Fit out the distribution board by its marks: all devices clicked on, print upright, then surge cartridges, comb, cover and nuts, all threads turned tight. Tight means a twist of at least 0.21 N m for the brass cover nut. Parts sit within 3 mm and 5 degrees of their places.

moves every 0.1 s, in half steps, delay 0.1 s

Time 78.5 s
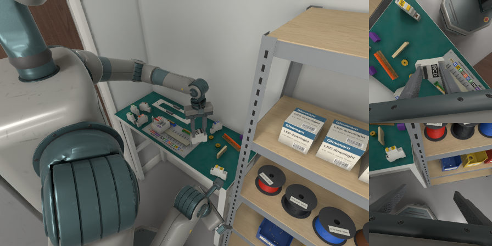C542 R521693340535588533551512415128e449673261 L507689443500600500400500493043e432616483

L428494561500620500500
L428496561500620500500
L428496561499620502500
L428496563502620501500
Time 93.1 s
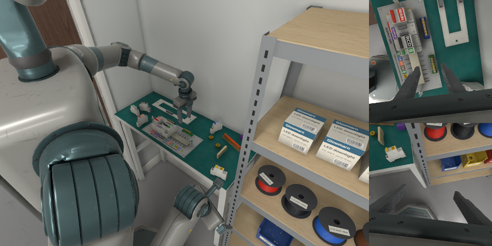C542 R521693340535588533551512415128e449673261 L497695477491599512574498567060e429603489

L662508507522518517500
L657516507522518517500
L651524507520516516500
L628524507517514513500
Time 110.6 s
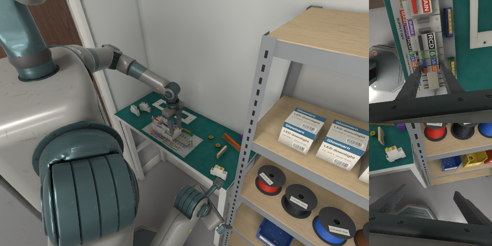C542 R521693340535588533551512415128e449673261 L478708468500600500567500575051e405604492

L454438553500456500500
L431452583500432500500
L413472608500414500500
L398488624500400500500
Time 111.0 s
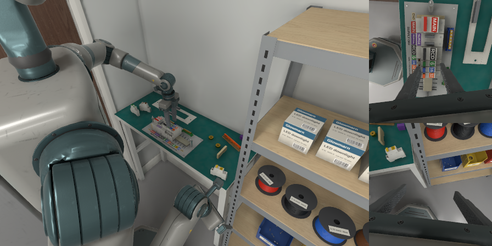C542 R521693340535588533551512415128e449673261 L469699480500600500540500592051e393596493

L394494631500396500509
L392496635502392501500
L392496635502392501500
L392496635502392501500
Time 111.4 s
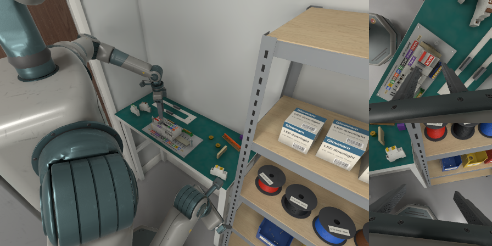C542 R521693340535588533551512415128e449673261 L452699501500600499484500599060e379590492

L392498635502392501500
L390500634502392501500
L395504634503396499500
L399510627503400499500e486488497
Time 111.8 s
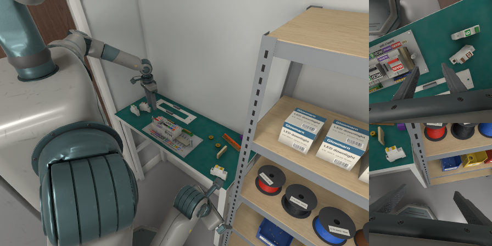C542 R521693340535588533551512415128e449673261 L436699522500600499432500573060e372585491

L413512608503414499500
L433510582502434501500
L457506552502458501500
L478502526502478501500
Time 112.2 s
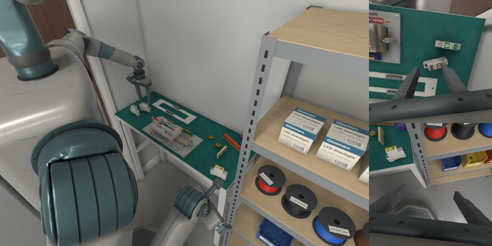C542 R521693340535588533551512415128e449672261 L425701536500600499409501542060e371585491

L490500509
hold
hold
hold
L501514498
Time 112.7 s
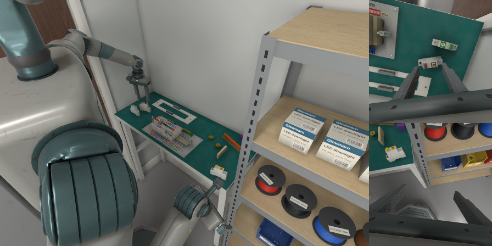C542 R521693340535588533551512415128e449672261 L423702539500600500407500536060e372585491

L501528498
L501542498
L501542498
L499536497
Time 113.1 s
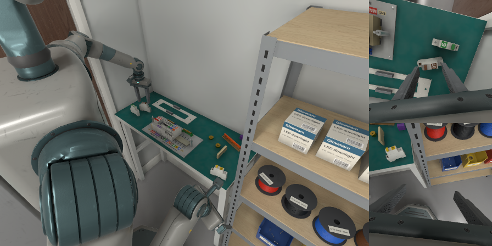C542 R521693340535588533551512415128e449672261 L423707539500600500407500536060e374588491

L500526496
hold
hold
hold
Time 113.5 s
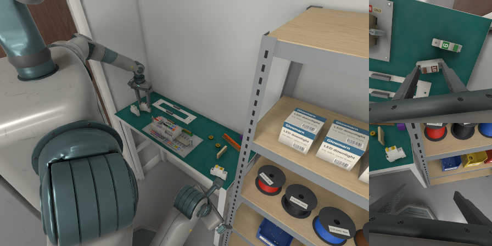C542 R521693340535588533551512415128e449672261 L423711539500600500407500536060e375590491

L499498497500500500471
hold
hold
L499498497
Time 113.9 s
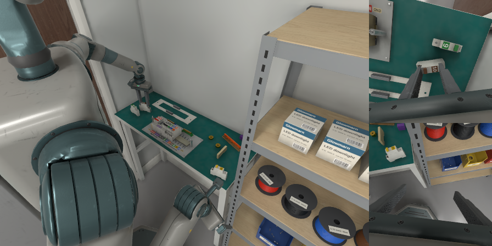C542 R521693340535588533551512415128e449672261 L423711539500600500407500536043e376591491

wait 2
L509488486500510500500
L522476470500520500500
L546454440500542500500
L566430414500562500500
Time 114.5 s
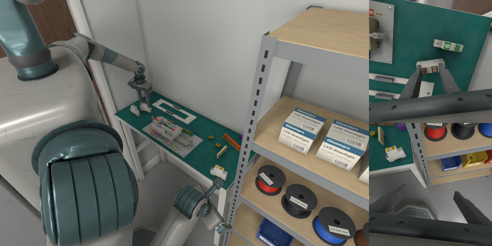C542 R521693340535588533551512415128e449672261 L426709535500600500411500545043e374589491

L586410389500580500500
L598400374500592500500
L605394366500596500500
L607396363498600499500
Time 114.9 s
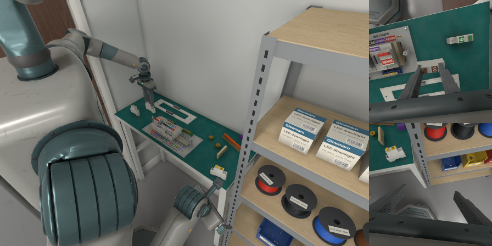C542 R521693340535588533551512415128e449672261 L438697520500600501434499575043e372584491

L607402361498600499500
L607416361498600499500e548506514
L607438361497600501500e568518517
L607460363499600502500e587528518
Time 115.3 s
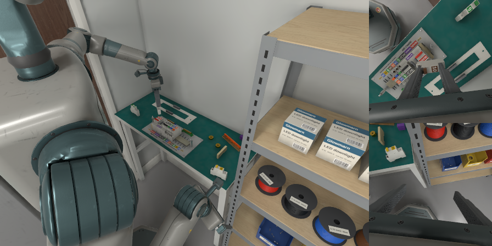C542 R521693340535588533551512415128e449672261 L455682499500600501483499599043e375583492

L607478361499602502500
L605492362500600500500
L597508372498592499500
L585526386498582499500
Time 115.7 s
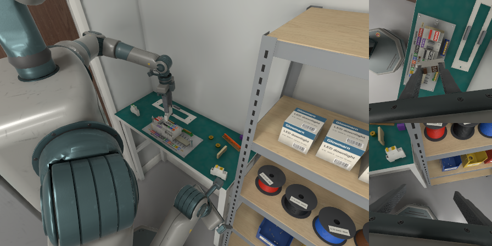C542 R521693340535588533551512415128e449673261 L472679478500600501537500593043e390589495

L564556415500560500500
L543584441500540500500
L523604468500522500500e545552487
L508608484e529548485
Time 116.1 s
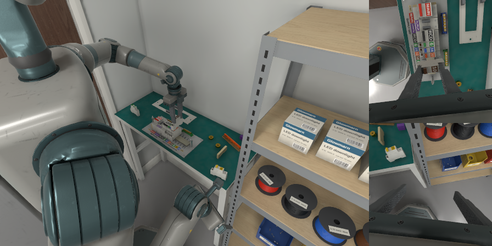C542 R521693340535588533551512415128e449673261 L482688465499600500565500576043e405597494

L502590494e518538487
L499564497501500498500e510528491
L499536497
hold
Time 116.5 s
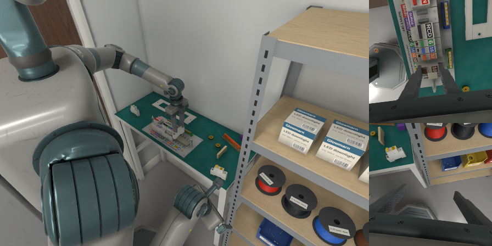C542 R521693340535588533551512415128e449673261 L483703464500600500567500574043e409605492

hold
hold
hold
L495506502
L491516507
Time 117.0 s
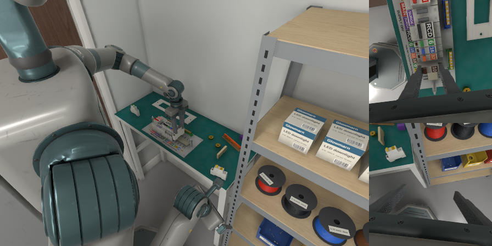C542 R521693340535588533551512415128e449673261 L483704464500600500567500574043e409605492

L491522507
L492522504
L496520500
L499518497
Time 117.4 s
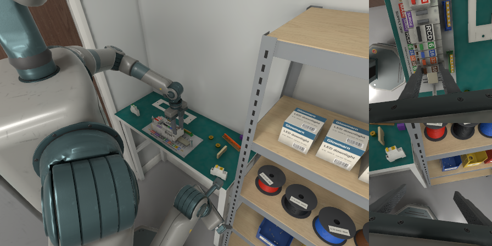C542 R521693340535588533551512415128e449673261 L481707465500600500567500574043e408606491

L499520497
L499522497
L499522497
L499528497
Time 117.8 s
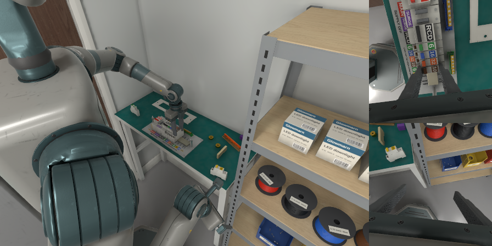C542 R521693340535588533551512415128e449673261 L482709465500600500567500575043e409607491

L499530497
L498526499
L498516499
L498506499
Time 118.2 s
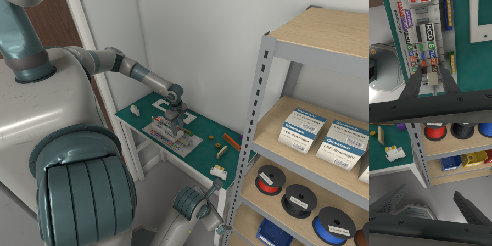C542 R521693340535588533551512415128e449673261 L481710465500600500567500575043e409608491

L498500499
L499498497
L499496497
hold
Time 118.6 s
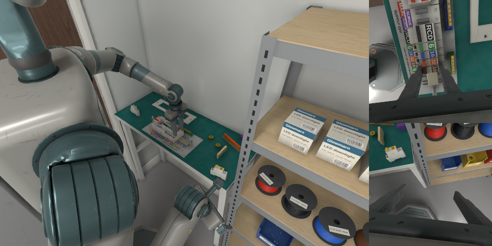C542 R521693340535588533551512415128e449673261 L481710465500600500567500575043e409608491

hold
hold
L501496498500500500510
L501496498500500500508
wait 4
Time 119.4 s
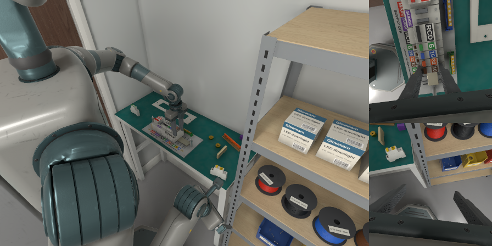C542 R521693340535588533551512415128e449673261 L481710465500600500567500575043e408607491

hold
hold
L497492497
L496478499
L489460507500494500500
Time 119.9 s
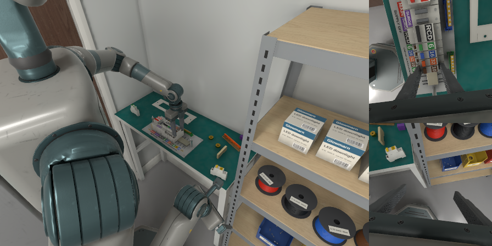C542 R521693340535588533551512415128e449673261 L482709465500600500567500575051e408607491

L473440520500484500500
L446438542497470501500
L416450565497454503500
L392470584496440505500
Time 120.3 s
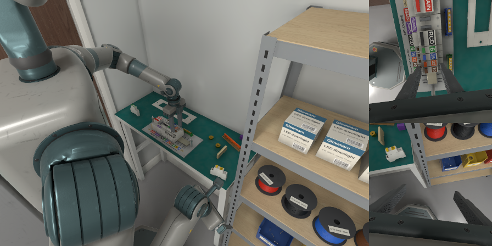C542 R521693340535588533551512415128e449673261 L478702468500600500562500579051e403603492

L378486598496432505500
L371494606497428507509
L370496608497426507500
L368496607499424508500
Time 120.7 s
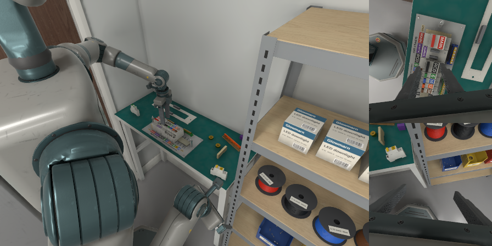C542 R521693340535588533551512415128e449673261 L458699485497600497527504596060e383592493

L368496607499424508500
L368496609501424509500
L368496609501426509500
L366498608500426511500
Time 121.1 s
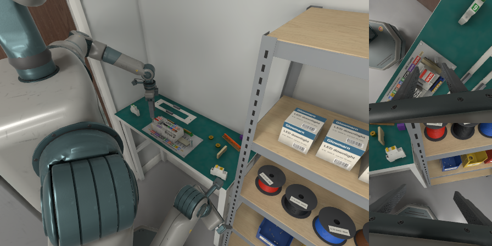C542 R521693340535588533551512415128e449673261 L438699502495600494485505599060e370584491

L368500609500426511500
L371504606502426511500
L378510600503430510500
L396512585503440510500
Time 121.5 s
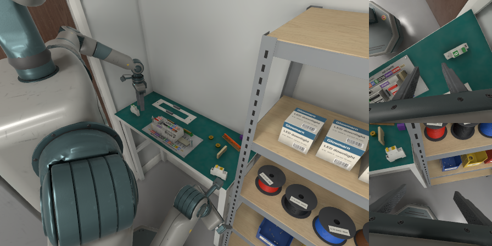C542 R521693340535588533551512415128e449673261 L420699517492599491452504588060e366581489

L419510564504456508500
L449506541502472505500
L471502519
hold
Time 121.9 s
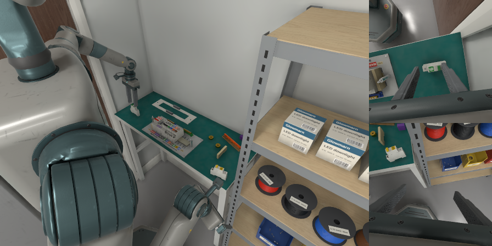C542 R521693340535588533551512415128e449673261 L405701529491599489428501570060e365581489

L496498500502498501500
hold
hold
hold
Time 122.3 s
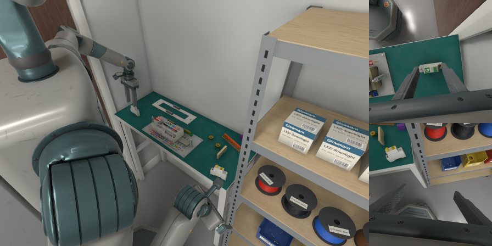C542 R521693340535588533551512415128e449673261 L404701530491599490427500569060e364581489

L499514497
L499528497
L499542497e525522507
L499542497e527524508
L501534498
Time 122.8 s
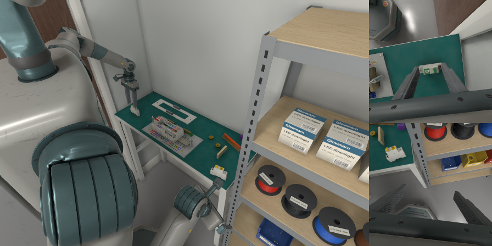C542 R521693340535588533551512415128e449673261 L404705530490599490427500569060e366583489

L501524498
L501514498
hold
hold
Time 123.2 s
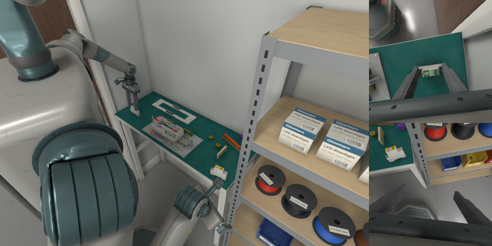C542 R521693340535588533551512415128e449673261 L404710530491599490427500569060e369586490

L499498497500500500471
hold
hold
hold
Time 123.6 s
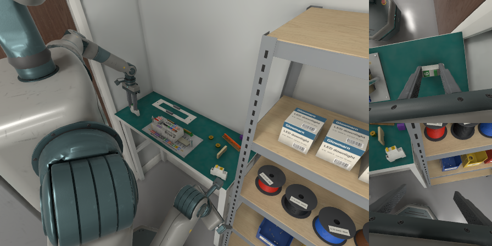C542 R521693340535588533551512415128e449673261 L404711530491599490427500569043e369586490

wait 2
L509488486502494501500
L524478475502486501500
L554456452503470499500
L582436430503456499500
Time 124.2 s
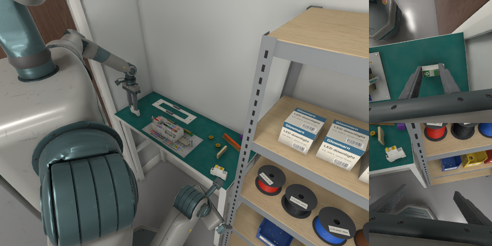C542 R521693340535588533551512415128e449673261 L405710529490599490426499567043e369585490

L607418408505442498500
L620406395505434498500
L627400387503428497500
L630400386501426496500
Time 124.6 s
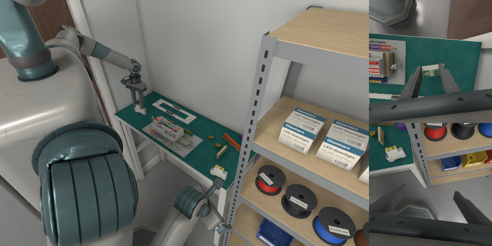C542 R521693340535588533551512415128e449673261 L422697515494599491409499540043e365579489

L630404386501426498500
L632412387501426498500
L632430387499426497500
L632450385499426497500
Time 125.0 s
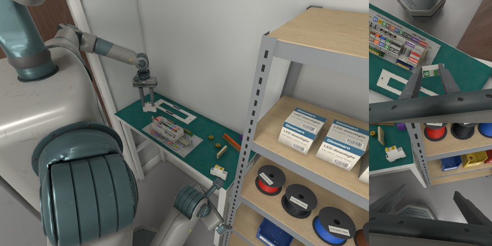C542 R521693340535588533551512415128e449673261 L440684499499600491400499507043e367579490

L631472384497426497500
L631486384497426497500e596548518
L632492387497424497500
L630498386494426498500
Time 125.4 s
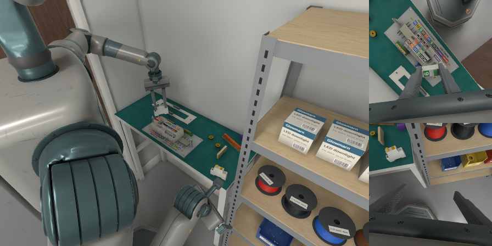C542 R521693340535588533551512415128e449673261 L461679482504599491405501467043e378585493

L620510395494432498500
L604528409494440498500
L577558431497456497500
L549586454497470497500
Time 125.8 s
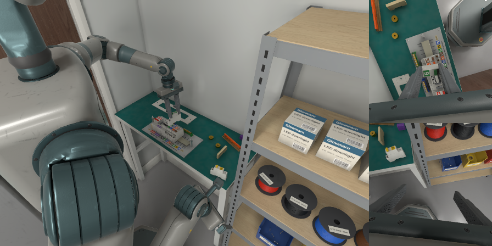C542 R521693340535588533551512415128e449673261 L481680466508599491424500435043e395594494

L524604475e538556484
L507606488
L500588494
L499564497
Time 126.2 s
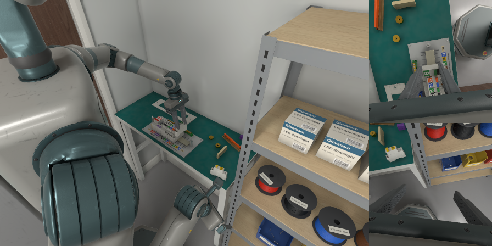C542 R521693340535588533551512415128e449673261 L487695460510599490433500426043e403604492

L499536497
hold
hold
L499498497
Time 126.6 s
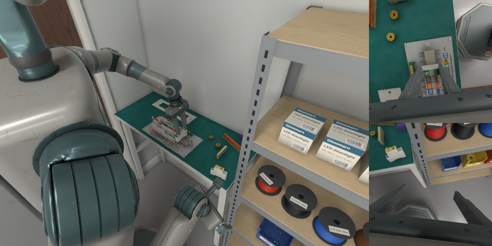C542 R521693340535588533551512415128e449673261 L487703460511599490433500426043e404608491

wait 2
L495502502502500501500
L490508505
L489514507
L492518504502500501500
